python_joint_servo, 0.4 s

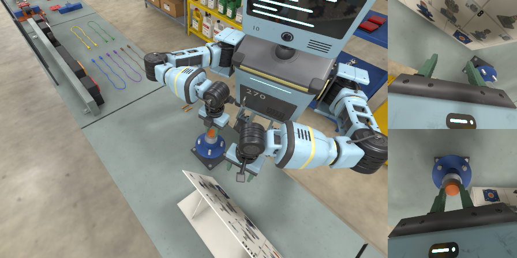R joints 120 37 -83 122 99 -96 -89, 390 -126 178, 1 1 -100, 10 100 1, 32. L joints 127 17 -94 87 -77 92 -112, 509 49 196, 0 1 -100, -2 -100 -1, 68. Torso joints 437. Base. Camera 870 84 882, -51 -32 -80, -53 85 0
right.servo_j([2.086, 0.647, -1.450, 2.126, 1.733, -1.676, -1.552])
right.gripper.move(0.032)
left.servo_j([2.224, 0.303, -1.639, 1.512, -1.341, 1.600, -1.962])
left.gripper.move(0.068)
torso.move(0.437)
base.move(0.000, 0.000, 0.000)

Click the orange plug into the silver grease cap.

right.servo_j([2.139, 0.632, -1.440, 2.131, 1.798, -1.688, -1.526])
right.gripper.move(0.000)
left.servo_j([2.227, 0.303, -1.637, 1.512, -1.340, 1.601, -1.962])
